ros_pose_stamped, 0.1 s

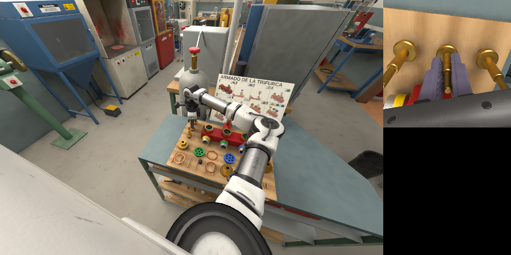R 750 249 58, 0 -1 -100, 91 41 0, 12. Base. Camera 244 32 607, 63 28 -72, 40 -92 0
pose: {position: {x: 0.7496, y: 0.2492, z: 0.0577}, orientation: {x: 0.541, y: 0.841, z: -0.002, w: 0.004}}
gripper: {position: 0.0123}
base: {forward: 0.0000, left: 0.0000, turn_left: 0.000}

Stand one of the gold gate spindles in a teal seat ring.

pose: {position: {x: 0.7498, y: 0.2487, z: 0.0692}, orientation: {x: 0.539, y: 0.842, z: -0.002, w: 0.004}}
gripper: {position: 0.0081}
base: {forward: -0.0001, left: -0.0002, turn_left: 0.000}
